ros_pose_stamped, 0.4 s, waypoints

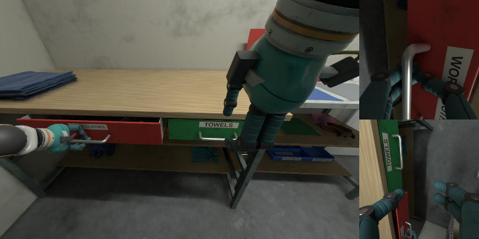R 388 -97 920, 42 3 -91, -91 -2 -42, 46, tips 0 -32 145, 12 31 146, -12 31 146. L 586 375 720, 78 -3 -62, 62 -2 78, 0, tips 0 -2 141, 12 -7 146, -12 -8 146. Base. Head 0 33. Camera 196 0 1055, 84 0 -54, 0 -100 0
right_pose: {position: {x: 0.3882, y: -0.0969, z: 0.9204}, orientation: {x: -0.701, y: 0.679, z: -0.144, w: 0.163}}
right_gripper: {position: 0.0458}
right_thumb: {thumb_x: 0.0000, thumb_y: -0.0318, thumb_z: 0.1454}
right_index: {index_x: 0.0115, index_y: 0.0309, index_z: 0.1464}
right_middle: {middle_x: -0.0115, middle_y: 0.0311, middle_z: 0.1462}
left_pose: {position: {x: 0.5860, y: 0.3749, z: 0.7203}, orientation: {x: 0.649, y: 0.624, z: 0.301, w: 0.315}}
left_gripper: {position: 0.0000}
left_thumb: {thumb_x: 0.0000, thumb_y: -0.0022, thumb_z: 0.1410}
left_index: {index_x: 0.0115, index_y: -0.0072, index_z: 0.1457}
left_middle: {middle_x: -0.0115, middle_y: -0.0080, middle_z: 0.1462}
base: {forward: 0.0000, left: 0.0000, turn_left: 0.000}
head: {pan: 0.000, tilt: 0.576}

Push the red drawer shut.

right_pose: {position: {x: 0.3891, y: -0.0968, z: 0.9198}, orientation: {x: -0.701, y: 0.679, z: -0.144, w: 0.162}}
right_thumb: {thumb_x: 0.0000, thumb_y: -0.0323, thumb_z: 0.1453}
right_index: {index_x: 0.0115, index_y: 0.0306, index_z: 0.1463}
right_middle: {middle_x: -0.0115, middle_y: 0.0316, middle_z: 0.1461}
left_pose: {position: {x: 0.5980, y: 0.3770, z: 0.7234}, orientation: {x: 0.646, y: 0.623, z: 0.306, w: 0.317}}
left_thumb: {thumb_x: 0.0000, thumb_y: 0.0015, thumb_z: 0.1427}
left_index: {index_x: 0.0115, index_y: -0.0034, index_z: 0.1454}
left_middle: {middle_x: -0.0115, middle_y: -0.0029, middle_z: 0.1446}
